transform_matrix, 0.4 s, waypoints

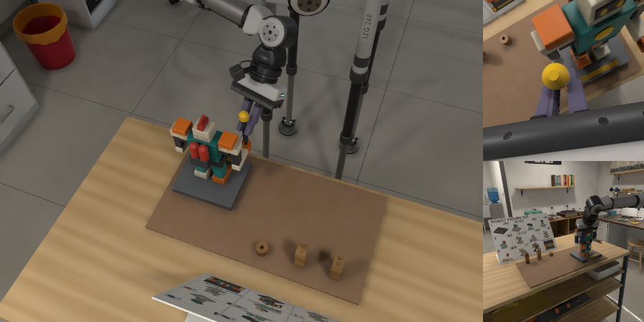R 659 -5 182, 55 -14 -82, -25 -97 0, 11. Base. Camera 1264 283 1025, -51 -26 -82, -39 92 -5
matrix: 0.794 -0.252 0.553 0.659 -0.209 -0.968 -0.140 -0.005 0.571 -0.005 -0.821 0.182; gripper: 0.011
base: 0.000 0.000 0.000

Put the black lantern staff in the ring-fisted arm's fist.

matrix: 0.794 -0.252 0.554 0.660 -0.207 -0.968 -0.144 -0.005 0.572 -0.001 -0.820 0.171; gripper: 0.000
